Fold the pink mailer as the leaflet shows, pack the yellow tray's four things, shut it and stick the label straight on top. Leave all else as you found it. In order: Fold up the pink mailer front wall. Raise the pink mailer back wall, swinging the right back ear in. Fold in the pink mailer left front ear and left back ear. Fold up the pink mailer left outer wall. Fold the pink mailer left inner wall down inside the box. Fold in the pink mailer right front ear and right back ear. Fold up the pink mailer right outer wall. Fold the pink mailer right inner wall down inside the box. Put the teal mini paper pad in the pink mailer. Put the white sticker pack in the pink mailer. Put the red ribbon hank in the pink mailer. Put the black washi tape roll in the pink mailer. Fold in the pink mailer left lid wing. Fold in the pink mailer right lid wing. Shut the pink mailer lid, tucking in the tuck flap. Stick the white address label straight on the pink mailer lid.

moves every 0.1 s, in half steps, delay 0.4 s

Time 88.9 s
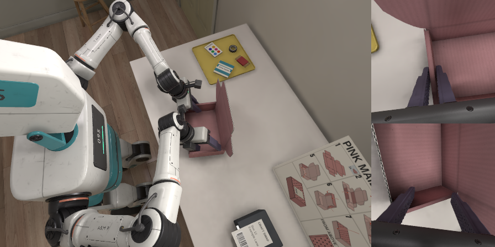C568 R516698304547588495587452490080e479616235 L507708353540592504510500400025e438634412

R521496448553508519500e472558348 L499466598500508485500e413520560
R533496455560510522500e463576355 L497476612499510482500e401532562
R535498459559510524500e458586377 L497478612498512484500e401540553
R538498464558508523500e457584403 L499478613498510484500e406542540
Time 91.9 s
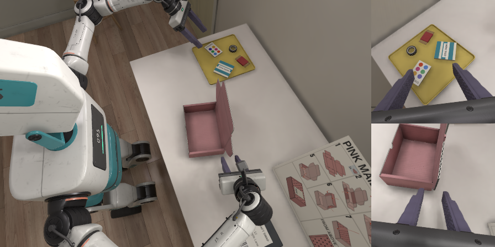C568 R533691293494578562599500511040e480644201 L515685426561578485474502404088e397648433

R498500514 L541534470508512517500
L535528476507510514500
L536528477507510514500
L528522482506506511500
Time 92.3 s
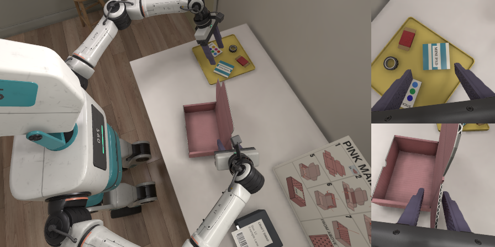C568 R531692309493579561599501510040e485641211 L532699414535592484457501410093e430641420

L512510492
R500500500
hold
L501498503500500500500
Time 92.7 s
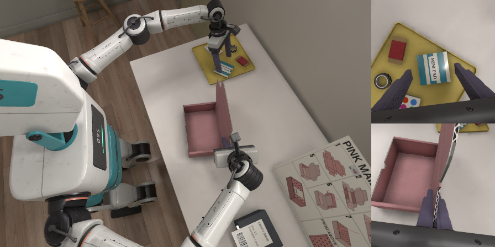C568 R531692310494579561600500510003e485641212 L540706408522597486450499414093e452645399

hold
hold
hold
hold
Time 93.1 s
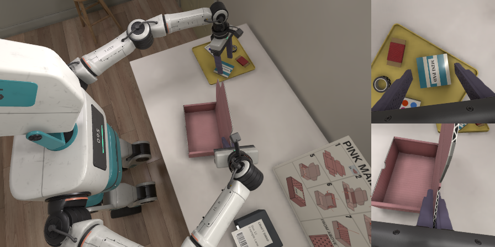C568 R531692310494579561599500510003e485641212 L540706408522597487450500414093e453646398

hold
L499500502
R500498500
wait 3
L500516500
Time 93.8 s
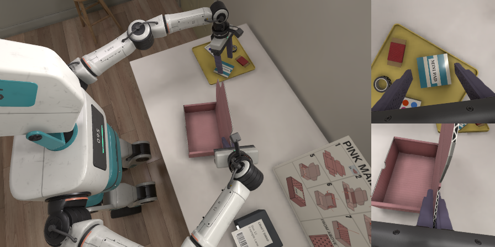C568 R531692310494579561599500510003e485641212 L540706408522597487450500414093e453646398

L501534498
L501542498
L501538498501500498500
L500522500
hold
